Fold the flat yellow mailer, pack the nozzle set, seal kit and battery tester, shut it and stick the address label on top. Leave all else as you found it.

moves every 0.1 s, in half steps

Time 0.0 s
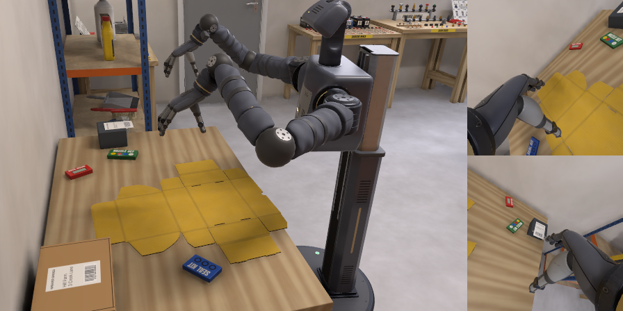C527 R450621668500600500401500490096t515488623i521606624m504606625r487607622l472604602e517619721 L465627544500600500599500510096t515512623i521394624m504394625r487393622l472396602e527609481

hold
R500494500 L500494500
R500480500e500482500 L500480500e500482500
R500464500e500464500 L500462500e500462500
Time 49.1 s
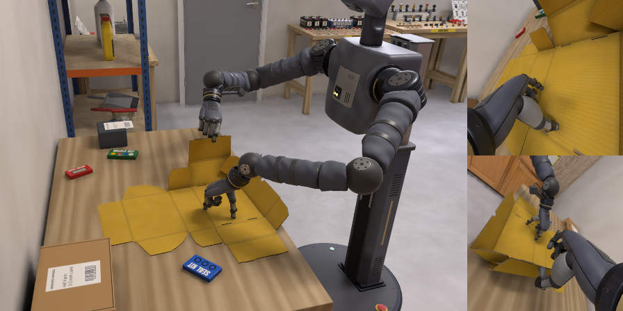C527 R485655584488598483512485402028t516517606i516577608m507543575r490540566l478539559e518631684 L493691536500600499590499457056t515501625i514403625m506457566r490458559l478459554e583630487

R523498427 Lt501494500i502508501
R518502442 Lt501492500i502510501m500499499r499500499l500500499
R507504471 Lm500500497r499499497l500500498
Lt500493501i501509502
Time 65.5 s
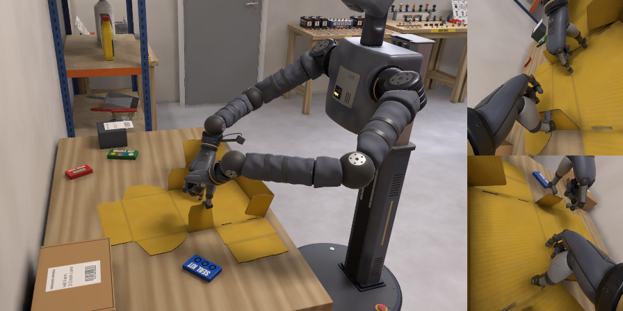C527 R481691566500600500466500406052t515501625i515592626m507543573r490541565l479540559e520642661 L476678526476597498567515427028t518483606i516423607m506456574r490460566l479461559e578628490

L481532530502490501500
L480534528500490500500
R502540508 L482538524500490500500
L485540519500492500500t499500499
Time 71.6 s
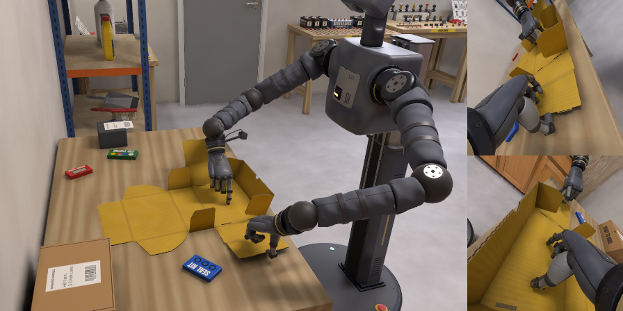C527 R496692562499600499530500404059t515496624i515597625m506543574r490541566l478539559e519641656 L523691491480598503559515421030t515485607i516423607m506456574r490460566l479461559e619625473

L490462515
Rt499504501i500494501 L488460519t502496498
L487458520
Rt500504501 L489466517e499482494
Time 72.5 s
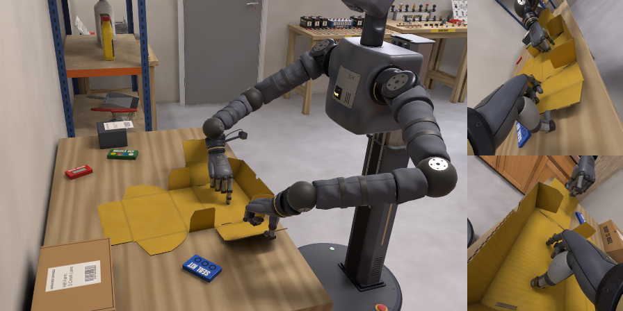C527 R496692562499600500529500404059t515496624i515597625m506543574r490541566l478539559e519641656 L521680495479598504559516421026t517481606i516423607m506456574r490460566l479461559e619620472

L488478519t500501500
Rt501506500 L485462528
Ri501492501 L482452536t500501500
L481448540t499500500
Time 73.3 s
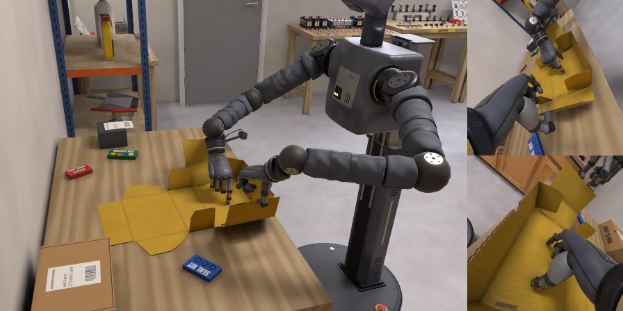C527 R496692562499600500529500404059t515497624i515597625m506543574r490541566l478539559e519641656 L515661510479598504559516421028t516483606i516423607m506456574r490460566l479461559e614617471

Ri501490502 L468468565e459494505
L468474570
L467482571
L466492573t501499499
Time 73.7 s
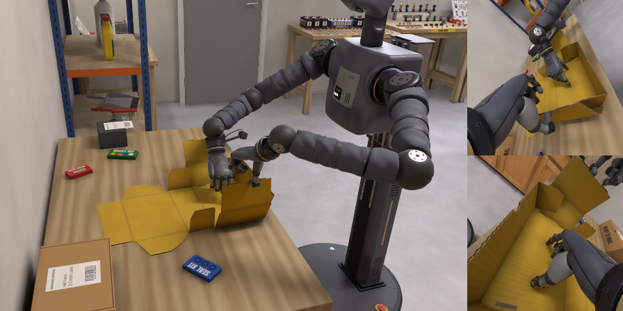C527 R496692562499600500530500404058t515497625i515597625m506543574r490541566l478539559e519641656 L510655523479598504559516421029t516484607i516423607m506456574r490460566l479461559e604617473

Rt501508500 L466498568
Ri501490501 L474502552
L484502525
hold
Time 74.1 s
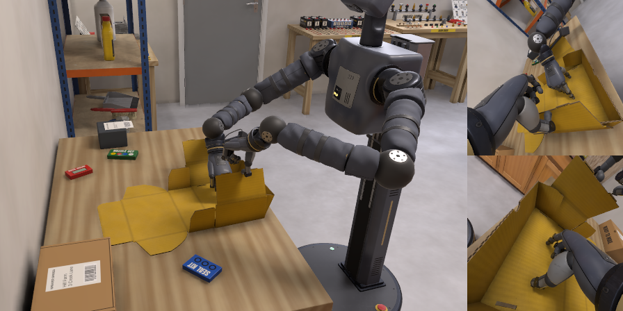C527 R496692562499600499530500404058t515497624i515597625m506543574r490541566l478539559e519641656 L505654536480598504559515421027t516482606i516423607m506456574r490460566l479461559e596619476

Ri500489501 Lt500501500
Rt500509501i500489501
L496504500
Rt500509502
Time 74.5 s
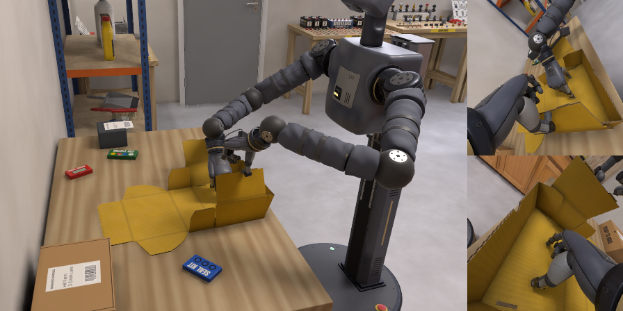C527 R496692563499600499530499405057t515497624i515595625m506543574r490541566l478539559e519641656 L505654535479598504559516421028t516483607i516423607m506456574r490460566l479461559e596619476

Ri501490502 L497508498
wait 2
Ri500493501
hold
Ri500494501 L496504495
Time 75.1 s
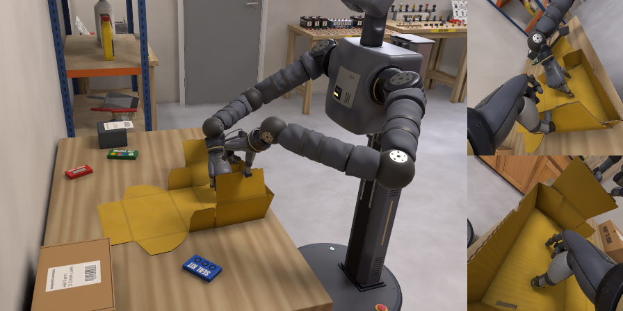C527 R496691563500600499530499404056t515498625i515593626m506543574r490541566l478539559e519641656 L505655535479598504559516421028t516483607i516423607m506456574r490460566l479461559e596619476

Rt501509501 L506504468
Ri501495501 L518504438
L526508422
Ri500496501 L528516418t499501500
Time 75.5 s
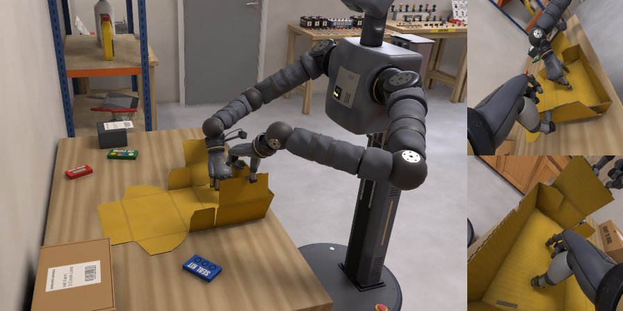C527 R496691563499600499530499405055t515498625i515594626m506543574r490541566l478539559e519641656 L509655527479598504559516421028t516483607i516423607m506456574r490460566l479461559e604618473

Ri500496500 L526524422
Rt501508501 L523530427e545490488
Ri500497500 L520532435t500499500
L514524445
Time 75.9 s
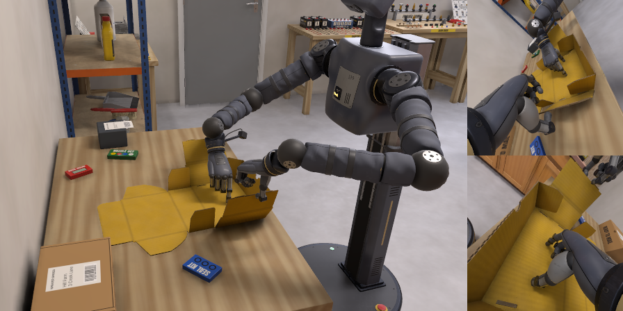C527 R496691563499600499530500405055t515498625i515594626m506543574r490541566l478539559e519641656 L516660510479598504559516421029t515484607i516423607m506456574r490460566l479461559e614616471

L498492470498500499500
Rt501507500i500497500 L475464494496500500500i500501500
Ri500498500 L440472509493504500500
L411502512488506500500t501499500
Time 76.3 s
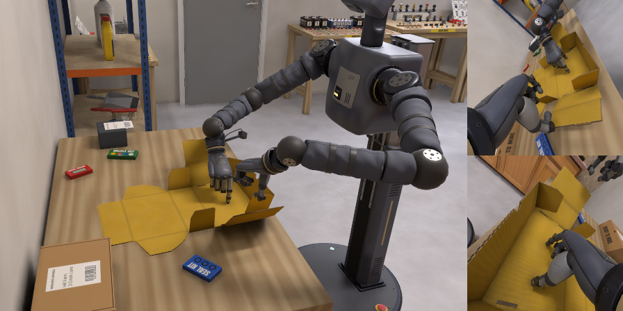C527 R496691563499600499530500405056t515498624i515594625m506543574r490541566l478539559e519641656 L514656506479598502559515420028t516483607i516423607m506456574r490460566l479461559e610616471

L399520514487508499500
Ri500498501 L396522514486508500500e400508538
Rt501507501 L399524514486508500500e401502544
L402526513485508502500e408500548
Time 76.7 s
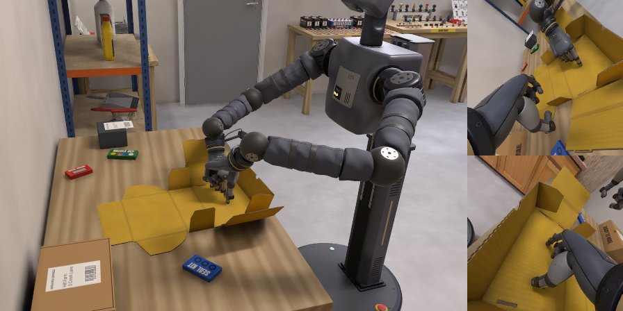C527 R496692563499600499530499405056t515498624i515595625m506543574r490541566l478539559e519641656 L491659509479597493553506416027t517482607i516424607m506456574r490460566l479461559e588618479

Rt501506502 L414542512487506501500t500497499i500503499m500500499r500500499l500500499
Rt501506502 L430556510490504501500t500499500i500502501m500500501r500500501l501500500
Ri500499501 L457560504494502501500t500497500i500502500m500500499r500500499
Ri500499500 L484554499t500501500i500500501m500500501r500500501l500500501
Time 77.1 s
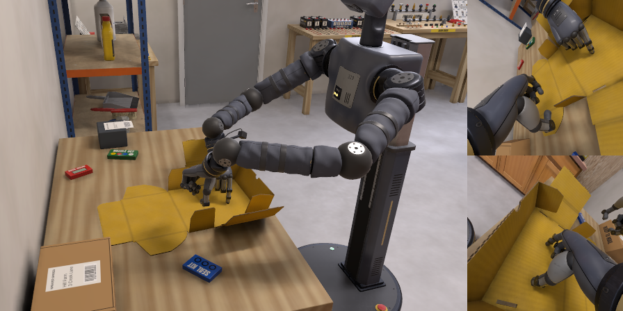C527 R496691563499600499530500405055t515499625i515594626m506543574r490541566l478539559e519641656 L478667512478597487550500414024t516480606i516426607m506456574r490460566l479461559e575621489

Rt500505501i499500500 L495536497
Lt500501500
hold
Ri500501500
L497506498t500498500i500502500
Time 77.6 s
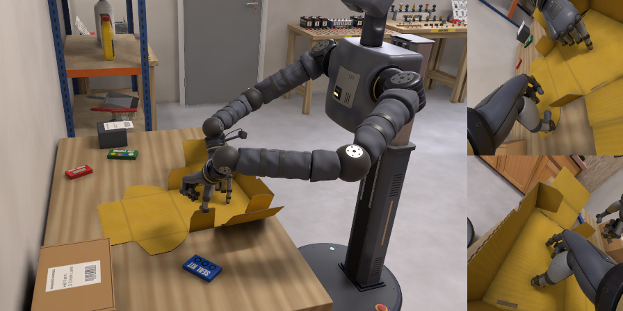C527 R496691563499600500530500405055t515499625i515594626m506543574r490541566l478539559e519641656 L477673512477597487550500414024t516481606i516426608m506456575r490460567l478461560e575623490

Rt501504500 L497522498i500503499m500500499r500500499l501500499
Ri500501499 L497538498t500498500i500503500l501500500
Ri500502499 L495544497t500497500i500503500
L494542498t501496500i501505500
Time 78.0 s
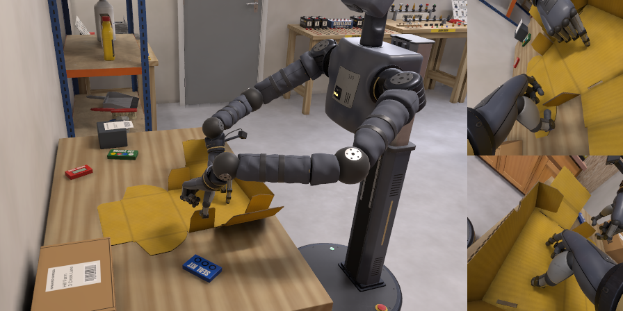C527 R496691563499600500530500405056t515499624i515595625m506543574r490541566l478539559e519641656 L477678511478597487550500414021t516478606i517429608m506456574r490460566l479461560e575625491

Rt501504500 L496534500
Rt501503500 L497526501t500497500
L497516498t500499500i499500500
L495508497t500499499i500503499l500500499
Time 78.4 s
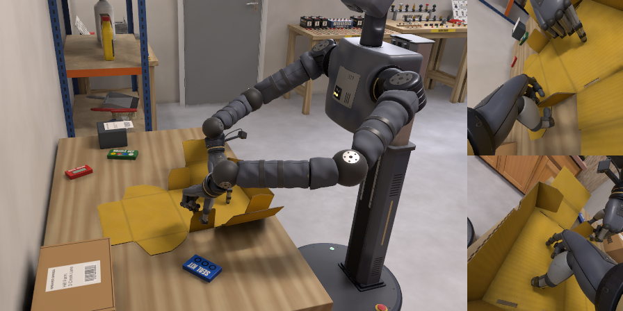C527 R496692563499600499530500405056t515499624i515595625m506543574r490541566l478539559e519641656 L477683512477597487550500414015t517474606i517433607m506456574r490460566l479461560e575628492

Ri500502500 Lt500499500i500500501l500501500
Ri499502500 Lt500498499i500503499l500500499
Lt500493498i501507497m500500498r500500498l500500498
Lt501496500i501505500m500500501r500500501l500500501
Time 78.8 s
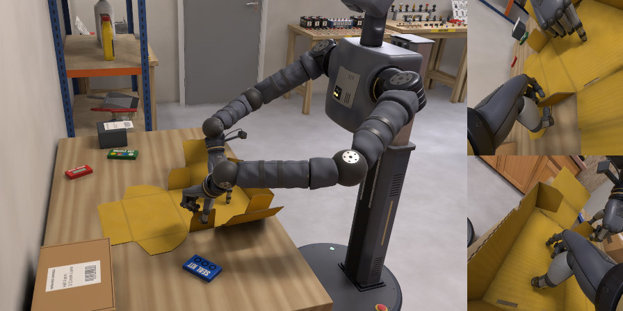C527 R496692563499600499530499405056t515499624i515595625m506543574r490541566l478539559e519641656 L477683511477597487550500414011t517472605i518436607m506457573r490460565l479461559e575628492

Rt500502501i499503500 Lt500497501i500504501m500500501r500500501l500500501
Lt500499501i500503502
Lt500498501i500504501
Rt501502501 Lt500497500i500505500
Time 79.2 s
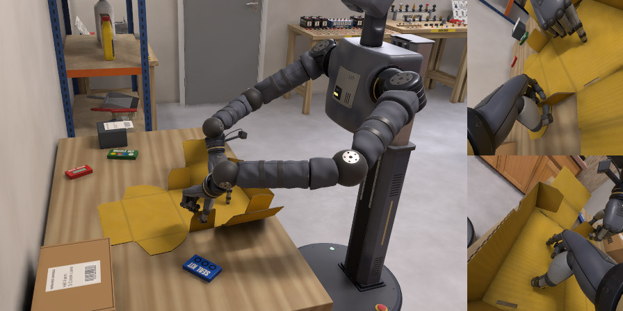C527 R496692563499600500530500405057t515498624i514597626m506543574r490541566l478539559e519641656 L477683511477597487550500414004t517468606i518441608m506457574r490460566l479461560e575628492

Lt500496500i500505500
Lt500496500i501505500
Ri501501499 Lt501500500i501505500
Ri501500499 Lt501498498i501503498r500500499l500500499
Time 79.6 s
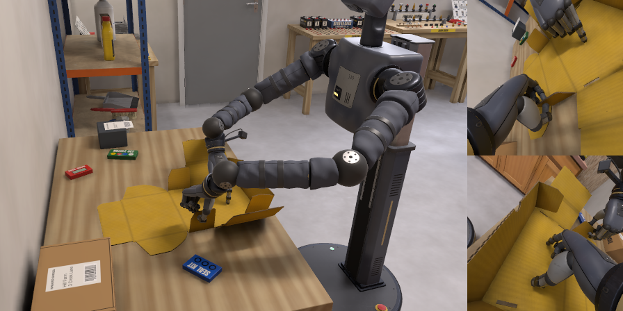C527 R496692563499600500530500405057t515498625i514597626m506543574r490541566l478539559e519641656 L477683511477597487550500414000t517465607i519446608m506457574r490460566l479461560e575627492

Lt501492495i501507494m500500497r500500497l500500497
Lt501486492i502511491l501500497
L499500502m500500497r500500497
Ri500499501 L502496504499500502500t502485493i503512493m500500497r500500497l501499497
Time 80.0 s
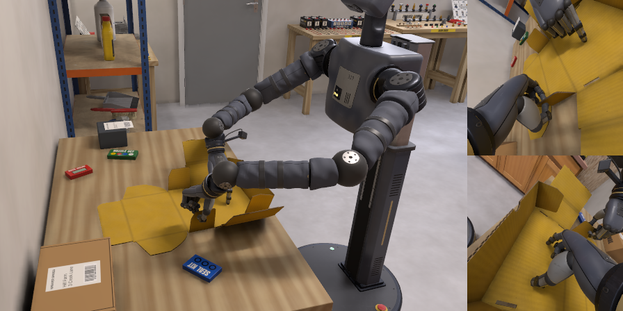C527 R496692563499600500530500404058t515498625i515597624m506543574r490541566l478539559e519641656 L477683511477597487550500414000t518464605i520449606m506456572r490460563l479461557e575627492

L507494504i502512493m500500497
L511492505498500503500t502485492m500500497r500500497
Ri500498501 L515490507498500503500m500500497r500500497l500500498
L520490510498500503500m500500497l500500498e527490477
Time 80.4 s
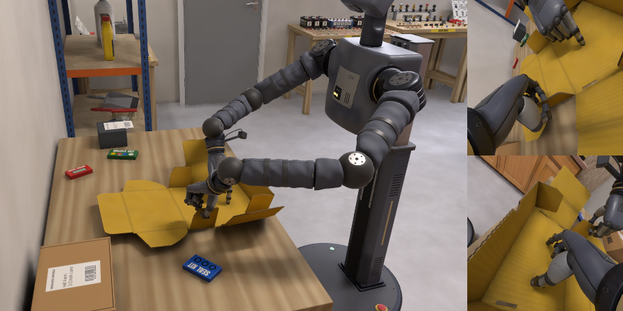C527 R496692563499600500530500405057t515498625i515597625m506543574r490541566l478539559e519641656 L479681513475596485550500413000t518464607i520449607m506455569r490460560l479460554e578627489

Rt500502500 L525488516497500505500t502485490m500500497r500499497l500500498
L531488518497500505500
Ri499498500 L535490520497500505500t503484490m500500497l500499499
Rt499502501 L537494521498500506500
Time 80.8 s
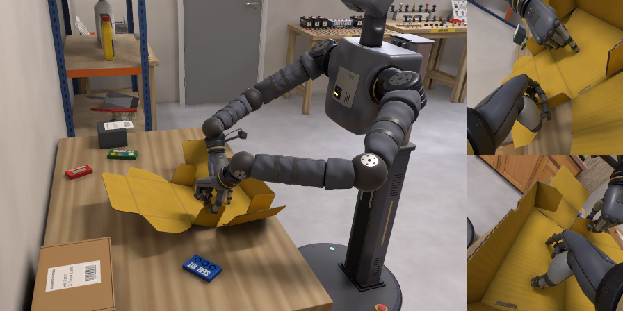C527 R496692563500600499530500405057t515497624i516597626m506543574r490541566l478539559e519641656 L485678516470594482550500413000t516464607i520450607m506454566r490459557l479460552e585626484

L539500520497500508500m500500498r499499499l500499499
Ri498498500 L540506519496500507500
Ri498498500 L540514519497500505500m500501498r499499499l500499499
L537518516497500505500
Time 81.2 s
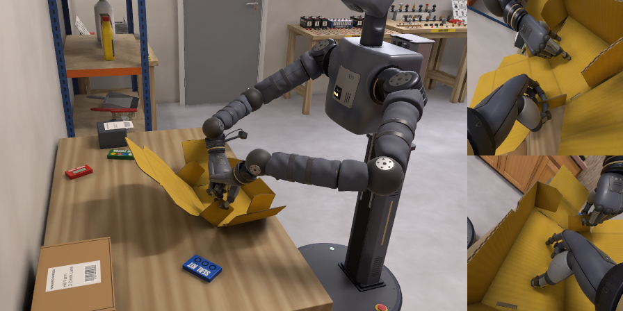C527 R497692562500600500530500405057t515498625i516596625m506543574r490541566l478539559e519641656 L493677520464591480550501413000t517463607i520449607m506454564r490458556l478459551e593626480

Ri498497500 L535524513495500504500
L530526509495500504500r500498499
Ri498497500 L525528509496498502500
Ri498497500 L520528506499498502500
